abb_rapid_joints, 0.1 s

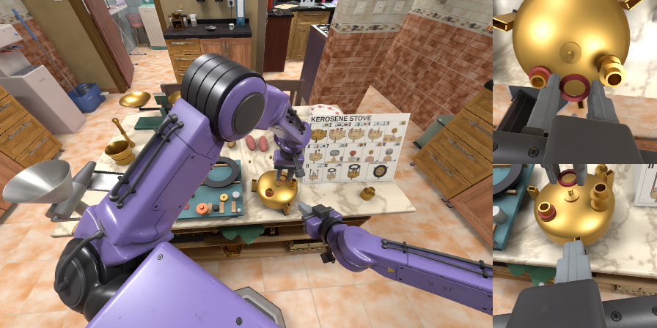R joints 102 37 56 128 3 41 -103, 451 25 163, 53 63 -57, 76 -64 0, 0. L joints 134 -13 7 88 19 -53 55, 544 130 153, -1 0 -100, 50 -86 -1, 33. Torso joints 769. Base. Head 31 49. Camera 117 40 702, 56 34 -75, 51 -86 0
T_ROB_R: MoveAbsJ [101.5,37.3,56.2,128.1,3.5,41.3,-103.1], vmax, fine, tool0;
T_ROB_R: g_MoveTo 0.0;
T_ROB_L: MoveAbsJ [133.9,-12.7,7.1,88.0,18.9,-52.8,54.7], vmax, fine, tool0;
T_ROB_L: g_MoveTo 33.1;
Set_torso [768.9];
Set_base [0.0,0.0,0.0];
Set_head [31.0,49.0];

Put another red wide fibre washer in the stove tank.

T_ROB_R: MoveAbsJ [101.5,37.3,56.2,128.1,3.4,41.3,-103.1], vmax, fine, tool0;
T_ROB_L: MoveAbsJ [127.3,-13.0,10.5,76.9,14.9,-57.7,57.8], vmax, fine, tool0;
T_ROB_L: g_MoveTo 28.2;
Set_head [30.9,49.0];
